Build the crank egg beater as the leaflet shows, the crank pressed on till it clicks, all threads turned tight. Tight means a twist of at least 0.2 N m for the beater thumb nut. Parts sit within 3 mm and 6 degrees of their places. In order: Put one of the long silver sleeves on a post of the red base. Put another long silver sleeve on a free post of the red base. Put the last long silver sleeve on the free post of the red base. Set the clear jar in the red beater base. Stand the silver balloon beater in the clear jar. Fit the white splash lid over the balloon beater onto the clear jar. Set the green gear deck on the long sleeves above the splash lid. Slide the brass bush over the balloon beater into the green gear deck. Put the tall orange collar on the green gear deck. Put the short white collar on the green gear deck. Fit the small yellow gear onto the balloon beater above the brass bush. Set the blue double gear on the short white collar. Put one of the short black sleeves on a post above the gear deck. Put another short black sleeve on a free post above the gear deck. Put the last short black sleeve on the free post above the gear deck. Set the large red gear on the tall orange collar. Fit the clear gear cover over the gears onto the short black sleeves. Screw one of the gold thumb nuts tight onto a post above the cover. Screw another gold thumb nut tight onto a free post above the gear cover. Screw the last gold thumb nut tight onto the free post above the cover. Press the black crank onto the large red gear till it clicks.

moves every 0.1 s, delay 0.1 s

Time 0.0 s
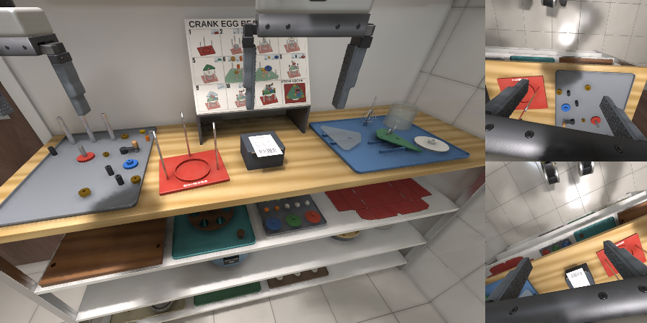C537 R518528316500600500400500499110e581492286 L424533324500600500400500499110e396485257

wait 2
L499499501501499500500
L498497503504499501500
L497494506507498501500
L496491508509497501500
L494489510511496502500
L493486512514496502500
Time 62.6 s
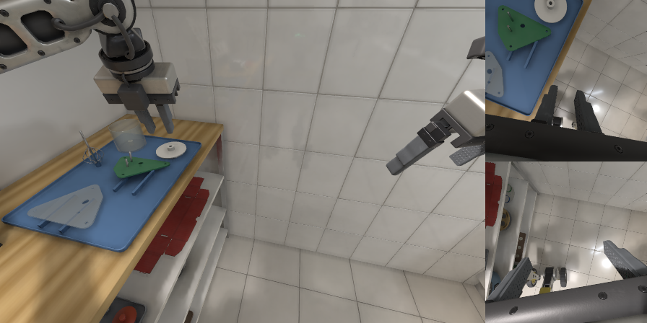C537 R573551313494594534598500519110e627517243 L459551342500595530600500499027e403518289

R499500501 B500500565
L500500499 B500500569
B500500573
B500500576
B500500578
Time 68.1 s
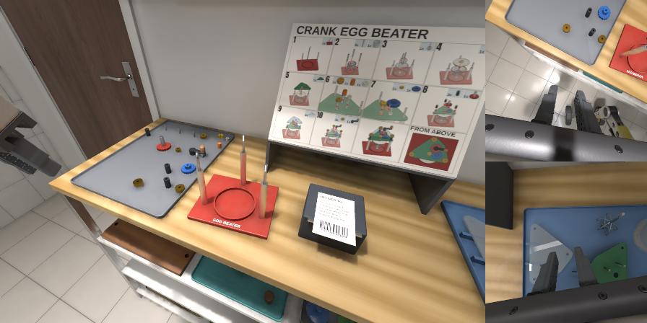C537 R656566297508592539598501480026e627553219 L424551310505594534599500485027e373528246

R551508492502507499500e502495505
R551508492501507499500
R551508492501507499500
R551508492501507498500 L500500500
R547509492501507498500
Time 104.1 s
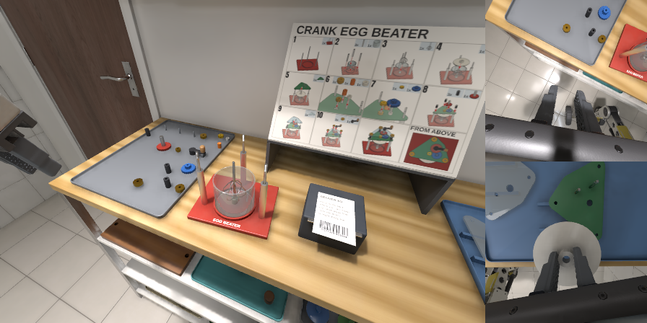C537 R651574255505599516598499480022e616543187 L424551310505594534599500485027e373528247

R448485514e499494497
R448486516e502491501
R448488518e505483505
R448489520e509485510
R448492521e515492520
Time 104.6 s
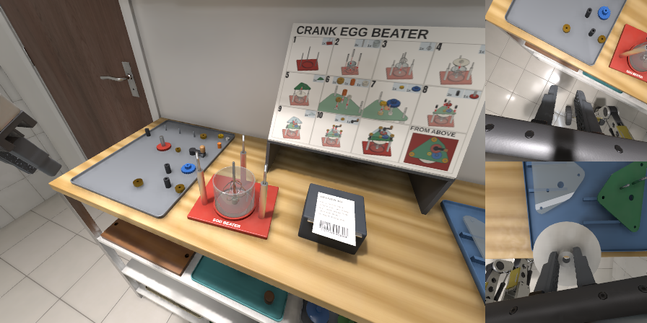C537 R621566264505599516598499480022e617535187 L424551310505594534599500485027e373527247

R449493522e518496528
R449494522e519495535
R449494523501501501500e520494545
R449495523e520495554
R449495523e518497565
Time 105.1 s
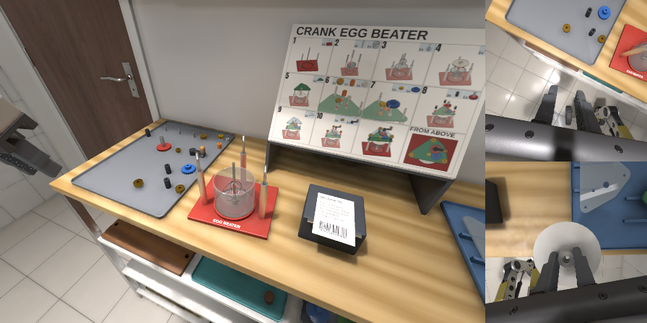C537 R597563275505598517598499479022e625532202 L424551310505594533599500485027e373527247

R449495523
R449495523
R450495523
R450494523e483498583
R450494523e473494578
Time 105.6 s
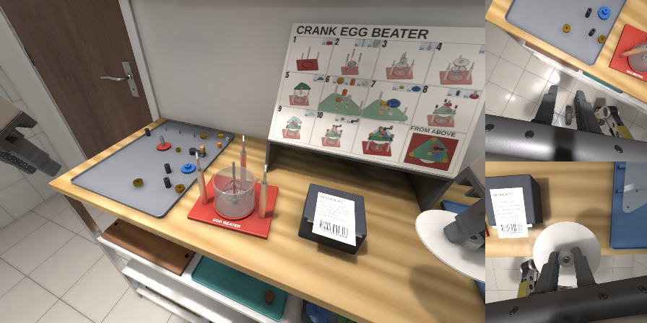C537 R570560287504598517598500479022e629531243 L424551310505594534599500485027e373527247

R449494522500501501500e467488568
R449495522e465479555
R450495522e462472545
R450494522e460470538
R450494523e458473533
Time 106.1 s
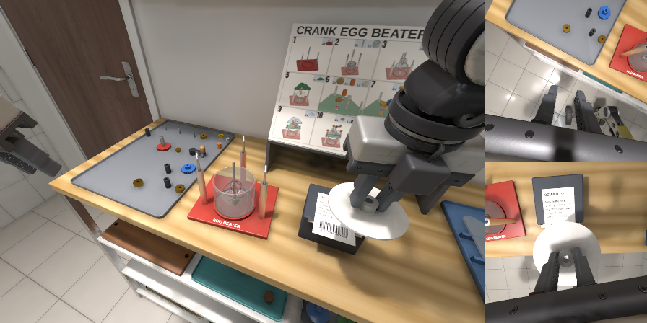C537 R543557299504599516598500478022e612523278 L424551310505594534599500485027e373527247

R450494523e456480530
R450495523
R450495523
R450494523
R450494523
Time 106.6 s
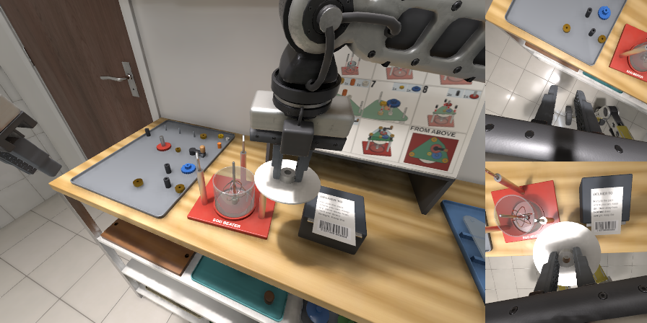C537 R516554312504599516597500478022e587513294 L424551310505594533599500485027e373527247

R451496522
R456505520
R464515517500501500500
R479519511
R492518505501500501500
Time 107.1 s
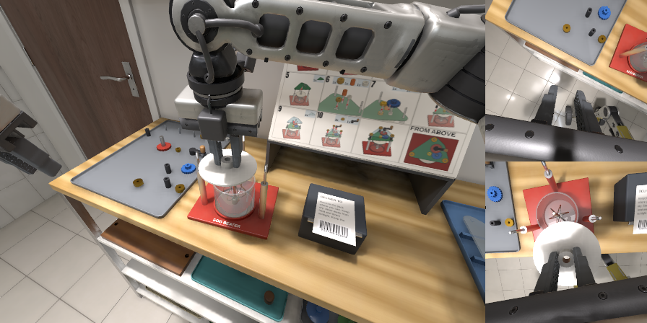C537 R493557322505599516597499477022e562512301 L424551310505594534599500485027e373527247

R500512502
hold
hold
hold
hold
R502500508
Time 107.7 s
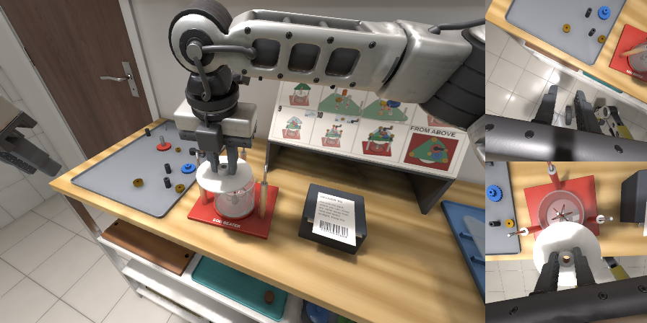C537 R492561322504598517597500477022e561515302 L424551310505594534599500485027e373527247

R504501518
R506502528499500500500
R507503533
R506505528
R504507520
